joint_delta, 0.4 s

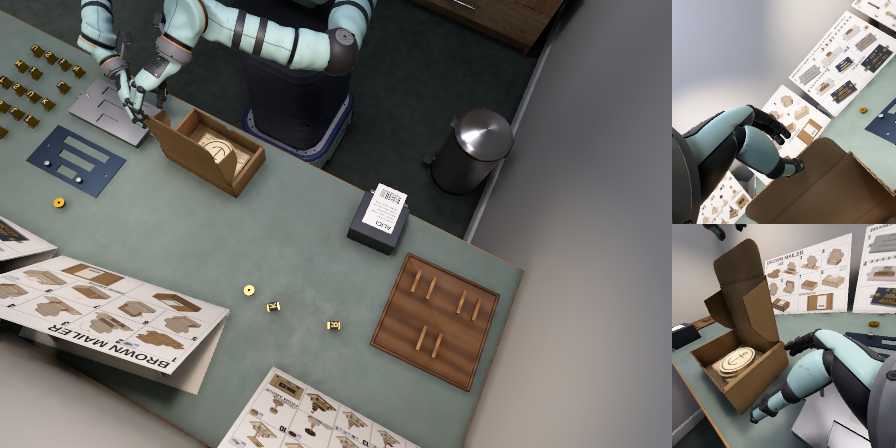R joints 53 54 -40 93 113 -42 39, 579 -97 84, -21 82 -54, 97 26 1, 81, tips 13 -11 103, 18 89 104, 3 90 105. L joints 100 39 -57 86 71 -91 88, 670 22 275, 34 -5 -94, -93 11 -34, 32, tips 13 -17 104, 18 -62 105, 4 -62 105. Torso joints 176. Base. Camera 990 531 1022, -34 -9 -93, -44 89 8

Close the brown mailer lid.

R563307554191664357299500t500500500i500500500m500501500 L501487493490485497505499t500499500m500500501 B500500500
